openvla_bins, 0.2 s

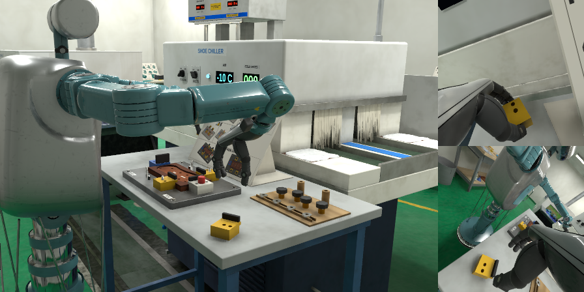R 30 70 975, -1 97 23, -69 -17 70, 64, tips 16 7 124, 21 86 126, 4 86 125. L -56 -51 1832, 30 95 -1, -60 18 -78, 47, tips 15 -14 124, 21 -76 126, 4 -77 125. Base. Camera 442, 1 -97 -23

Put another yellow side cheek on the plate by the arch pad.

128 128 128 128 128 128 170 128 128 128 128 128 128 128 128 128 106 110 110 128 143 131 86 128 128 128 128 128 128 128 128 128 128 128 128
